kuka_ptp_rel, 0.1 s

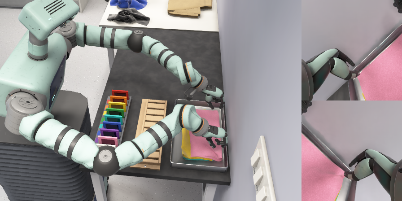R joints 84 43 -53 72 59 -74 71, 757 -160 69, 21 -1 -98, 98 -1 21, 9, tips 12 24 104, 13 55 105, 6 36 62. L joints 97 28 -67 58 62 -72 79, 761 34 71, 21 0 -98, -98 1 -21, 8, tips 13 -24 104, 13 -54 105, 6 -36 62. Torso joints 136. Base. Camera 580 -878 973, -7 71 -70, 100 9 0

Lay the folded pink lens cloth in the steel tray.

R: PTP_REL {A1 0.03, A2 0.28, A3 0.12, A4 0.66, A5 0.26, A6 -0.57, A7 0.36}
R: GRIP(15.3)
R: SET_thumb({thumb_x 0.1, thumb_y -5.4, thumb_z 0.1})
R: SET_index({index_x 0.5, index_y 5.8, index_z -0.1})
L: PTP_REL {A1 0.09, A2 0.35, A3 0.07, A4 0.72, A5 0.23, A6 -0.55, A7 0.36}
L: GRIP(15.0)
L: SET_thumb({thumb_x 0.0, thumb_y 7.1, thumb_z 0.0})
L: SET_index({index_x 0.0, index_y -6.0, index_z 0.0})
